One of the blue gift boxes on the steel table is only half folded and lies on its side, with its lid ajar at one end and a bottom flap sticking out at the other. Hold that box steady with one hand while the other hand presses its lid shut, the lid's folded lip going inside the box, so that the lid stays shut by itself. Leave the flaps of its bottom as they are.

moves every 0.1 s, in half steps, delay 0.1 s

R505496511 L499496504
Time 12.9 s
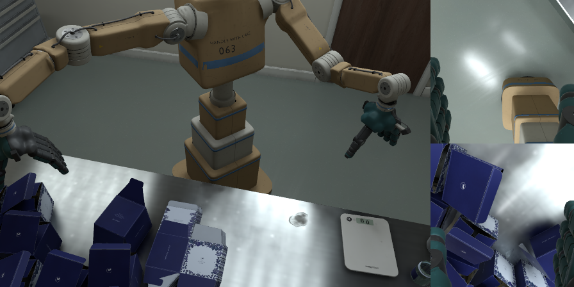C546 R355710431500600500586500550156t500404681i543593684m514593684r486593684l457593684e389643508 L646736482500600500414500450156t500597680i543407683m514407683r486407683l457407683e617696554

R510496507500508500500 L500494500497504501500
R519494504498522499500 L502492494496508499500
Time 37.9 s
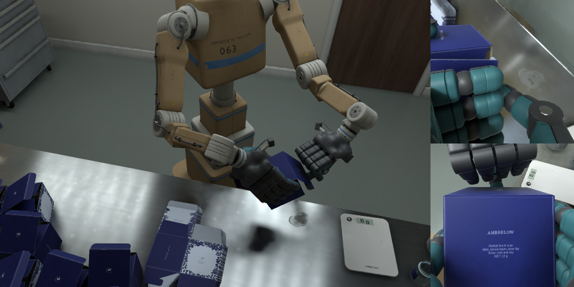C546 R553727437574566513518500402116t500424680i543566684m514566684r486566684l457566684e458714491 L582738445443576471572564527000t500502681i543491645m514491645r486491645l457491645e598698544

L486506503t500497499
L486504503
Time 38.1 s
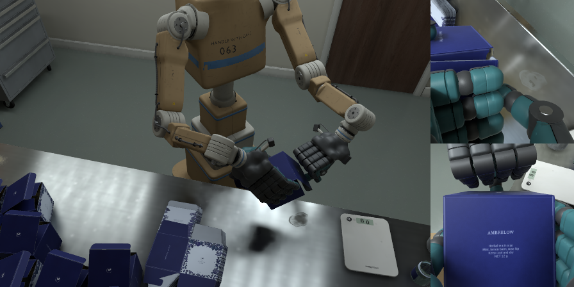C546 R553727437574566513518500402116t500424680i543566684m514566684r486566684l457566684e458714491 L581739445443576471572564527000t500502681i543491645m514491645r486491645l457491645e597699544

L487504501t500496498
L491504503
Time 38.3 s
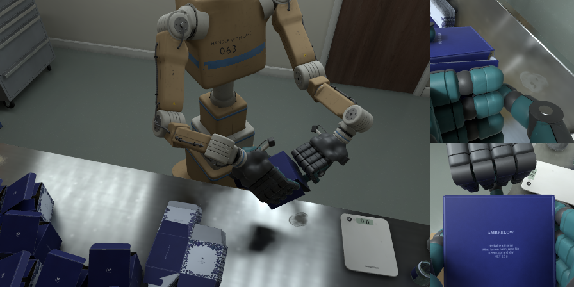C546 R553727437573566513518500402116t500424680i543566684m514566684r486566684l457566684e458714491 L579740445443576470572564527000t500502682i543491645m514491645r486491645l457491645e596700544

L493504503t500495498
L495504504t500495498
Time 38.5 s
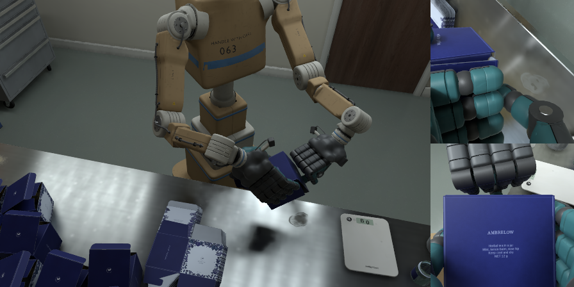C546 R553727437573567513518500402116t500424680i543566684m514566684r486566684l457566684e459714491 L578741445443576470572564527000t500502681i543491645m514491645r486491645l457491645e595700544

L495506504
L494508505498500503500t500496498
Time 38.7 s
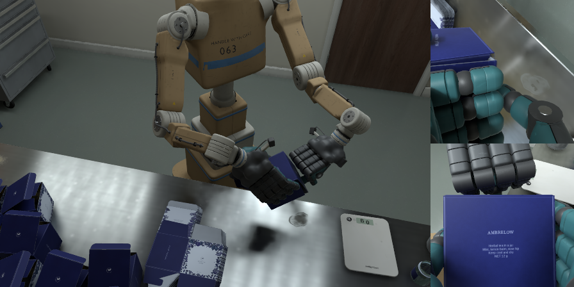C546 R553727437573567513518500402116t500424680i543566684m514566684r486566684l457566684e459714491 L578742444443576470572564527000t500500681i543491645m514491645r486491645l457491645e594700544

L494508505498500506500
L492508504497502508500
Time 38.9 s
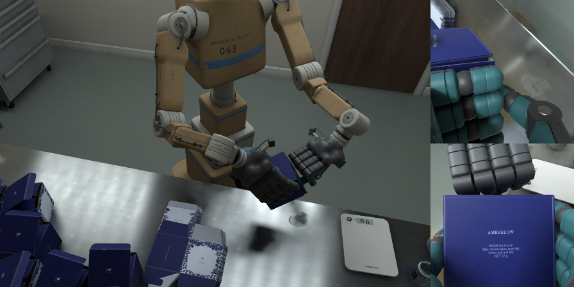C546 R552727437573567513518500402116t500424680i543566684m514566684r486566684l457566684e459714491 L577743444441575470571566526000t500499680i543491645m514491645r486491645l457491645e594701545

L493504503495502507500
L492502504495500507500
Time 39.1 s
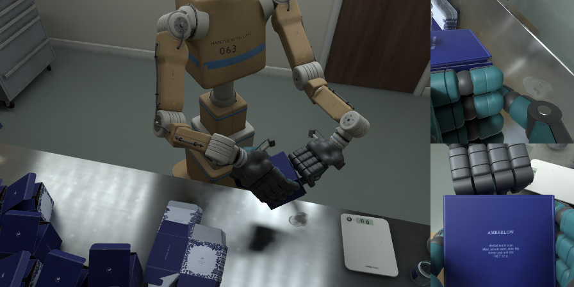C546 R553727437573567513518500402116t500424680i543566684m514566684r486566684l457566684e459714491 L576744444439573470569568525000t500498680i543491645m514491645r486491645l457491645e594701545

L492502504498500506500t500499500
L492500504498500503500
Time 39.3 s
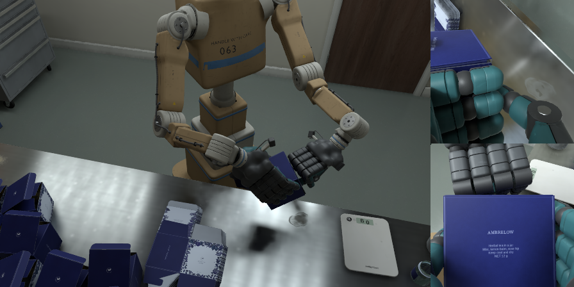C546 R553727437573567513518500402116t500424680i543566684m514566684r486566684l457566684e459714491 L576745444437571469567570524000t500498680i543491645m514491645r486491645l457491645e595701545

L493498503t500501500
L495500504
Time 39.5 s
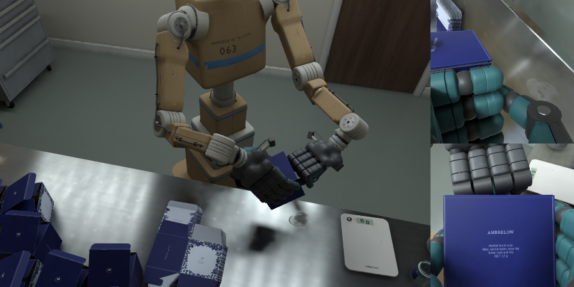C546 R553727437573567513518500402116t500424680i543566684m514566684r486566684l457566684e459714491 L575746444437571468567571524000t500498680i543491645m514491645r486491645l457491645e594701545

L495498504t500501500
L495498504
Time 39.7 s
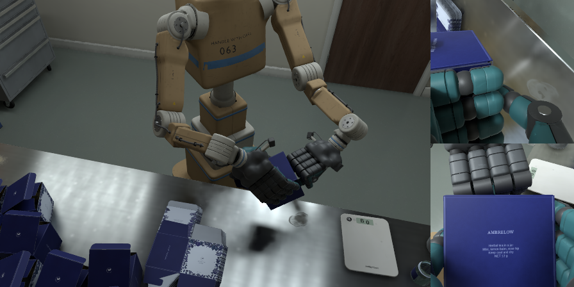C546 R552727437573567513518500402116t500424680i543566684m514566684r486566684l457566684e459714491 L575746444437570468567571524000t500499680i543491645m514491645r486491645l457491645e594702545

Lt500501501
hold
hold
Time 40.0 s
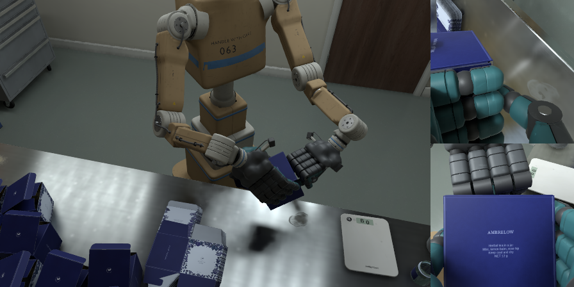C546 R552727437573567513518500402116t500424680i543566684m514566684r486566684l457566684e459714491 L574746444436570468567571523000t500499680i543491645m514491645r486491645l457491645e594702545

Rt500527502i500488500m500488500r500488500l500487500 L501494506
Rt500520502i500491500m500491500r500490500l500490500 L504494505
Rt500514502i500493500m500493500r500493500l500493500
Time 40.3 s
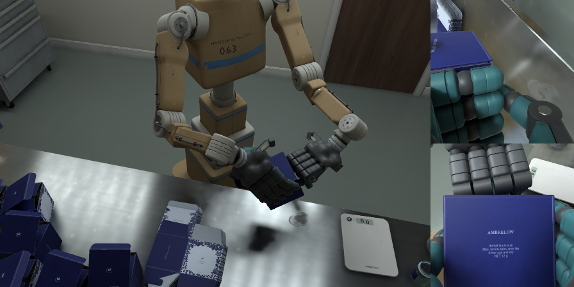C546 R553727437573567513518500402116t500424680i543566684m514566684r486566684l457566684e459714491 L575746444436570468567571523000t500500681i543491645m514491645r486491645l457491645e594702545

Rt500508502i500495500m500495500r500495500l500495500 L502496504i500500501
Rt500506501i500496500m500496500r500496500l500496500
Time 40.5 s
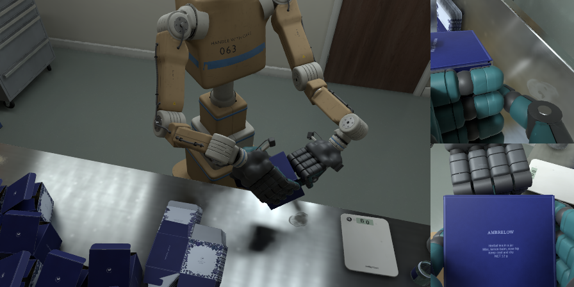C546 R553727437573567513518500402117t500423680i543566683m514566683r486566683l457566683e459714491 L575746444436570468567571524000t500500681i543491645m514491645r486491645l457491645e594702545

Rt500505501i500497500m500497500r500497500 L501496503500500500500
Rt500504501i500498500m500498500l500497500
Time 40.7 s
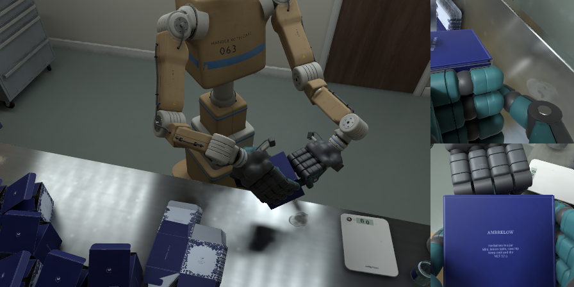C546 R553727437573567513518500402118t500422680i543566683m514566683r486566683l457566683e459714491 L575746444437571468567571524000t500500681i543491645m514491645r486491645l457491645e594701545

Rt500504501r500498500
Rt500503501 L499496504
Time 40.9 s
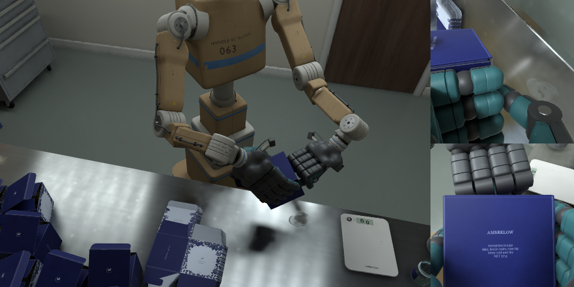C546 R553727437573567513518500402119t500421680i543567683m514567683r486567683l457567683e459714491 L575746443436571469567571524000t500500681i543491645m514491645r486491645l457491645e595701545

Rl500498500
Rt500503501i500499500m500499500
hold
Rt500503501 L499496504
hold
Rr500499500 L502494504
hold
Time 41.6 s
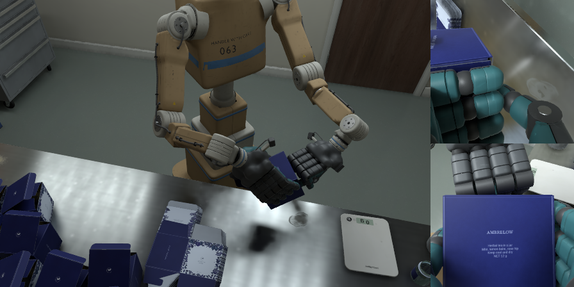C546 R553727437573567513518500402120t500421680i543567683m514567683r486567683l457567683e459714491 L575746443436571469567571524000t500500681i543491645m514491645r486491645l457491645e595701545

L504494505
Rt500503501 L505494506
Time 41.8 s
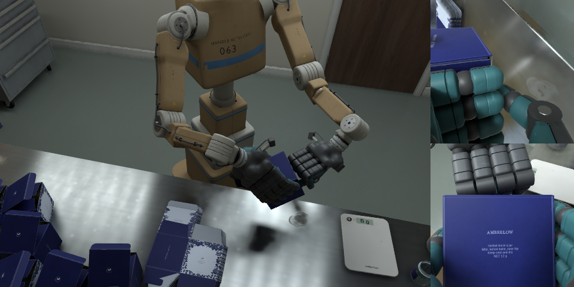C546 R553727437573567513518500402120t500421680i543567683m514567683r486567683l457567683e459714491 L576745443436571468567571524000t500500681i543491645m514491645r486491645l457491645e595700545

L505494506
L507494507499500502500i500500499
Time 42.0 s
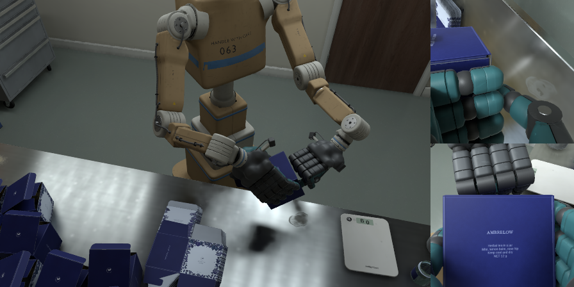C546 R553727437573567513518500402120t500421680i543567683m514567683r486567683l457567683e459714491 L577745443437571468567571524000t500500681i543491645m514491645r486491645l457491645e595700545

L520490514498502506500i500500499
L534486521498504511500i500500499
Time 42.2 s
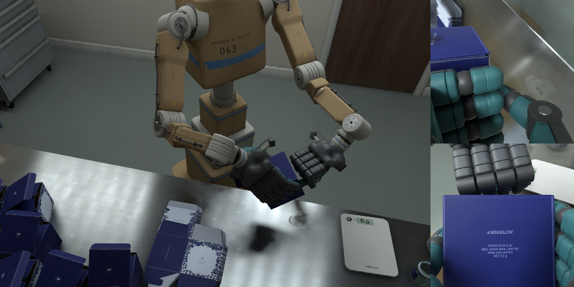C546 R553727437573567513518500402120t500421680i543567683m514567683r486567683l457567683e459714491 L577745444436570468566571523000t500500681i543491645m514491645r486491645l457491645e596700545

L547476527497506515500i500499500
L549468531498508518500i500499500
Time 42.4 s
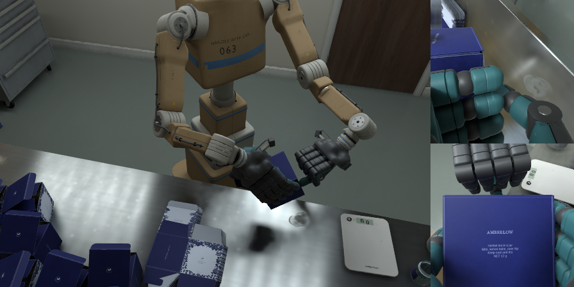C546 R553727437573567513518500402120t500421680i543567683m514567683r486567683l457567683e459714491 L582744446432567469563574522000t500500681i543491645m514491645r486491645l457491645e599699545

L542468527497508515500i500499500
L526474518498506511500i500499500
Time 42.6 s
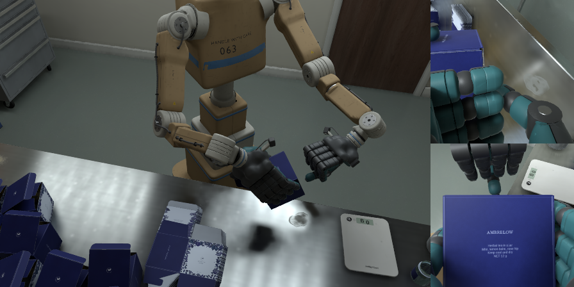C546 R553727437573567513518500402120t500421680i543567683m514567683r486567683l457567683e459714491 L588740448427562471559579519000t500500681i543491645m514491645r486491645l457491645e604696546

L509482511498502506500i500499500
L500490510i500499500
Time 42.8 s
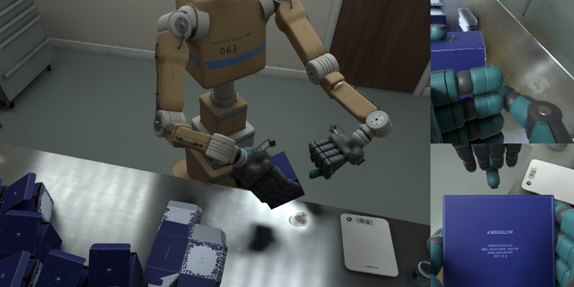C546 R553727437573567513518500402120t500421680i543567683m514567683r486567683l457567683e459714491 L590738449424559471556581517000t500500681i543491645m514491645r486491645l457491645e607693545

Li500499500
Li500499500
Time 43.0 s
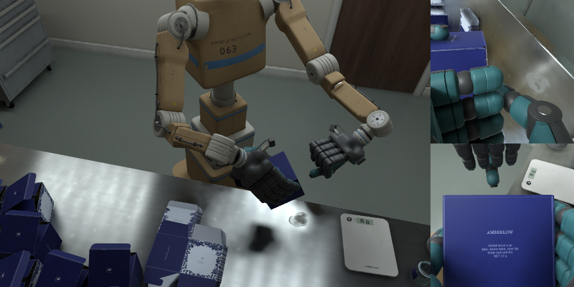C546 R553727437573567513518500402120t500421680i543567683m514567683r486567683l457567683e459714491 L590738449424559471556581517000t500500681i543491645m514491645r486491645l457491645e607693546

Li500499500
L498496506i500499500
Li500499500
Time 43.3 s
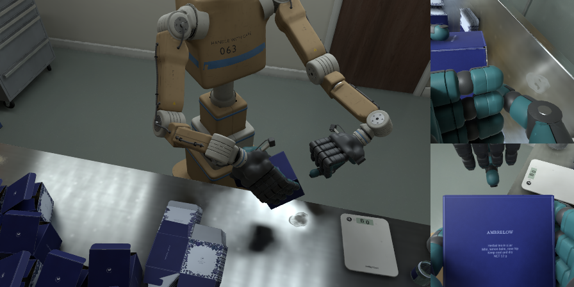C546 R553727437573567513518500402120t500421680i543567683m514567683r486567683l457567683e459714491 L590738450424559471556581517000t500500681i543491645m514491645r486491645l457491645e607693546

R501494503 Li500499500
Li500499500
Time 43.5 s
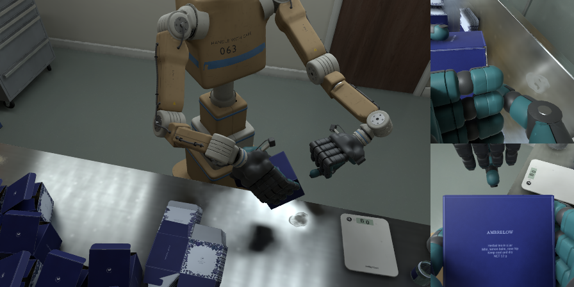C546 R553727437573567513518500402120t500421680i543567683m514567683r486567683l457567683e459714491 L590738449424559471556581517000t500500681i543491645m514491645r486491645l457491645e607693545

Li500499500
R499496504 Li500499500
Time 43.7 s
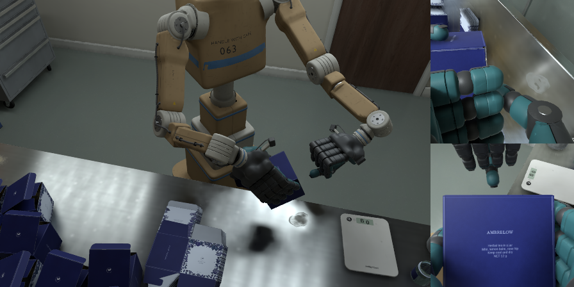C546 R553727437573567513518500402120t500421680i543567683m514567683r486567683l457567683e459714491 L590738449424559471556581517000t500500681i543491645m514491645r486491645l457491645e607693545

Li500499500
R491494503502506501500 L500494507i500499500
R473490501503516502500 L502494508i500499500
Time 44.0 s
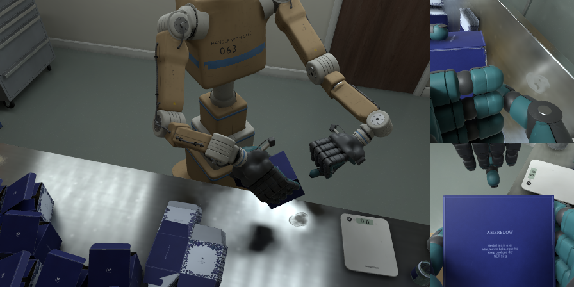C546 R553727437573567513518500402120t500421680i543567683m514567683r486567683l457567683e459714491 L590738449424559471556581517000t500500681i543491645m514491645r486491645l457491645e607693545

R451486498505526503500 L506494509i500499500
R432486497507536505500 L508492510i500499500
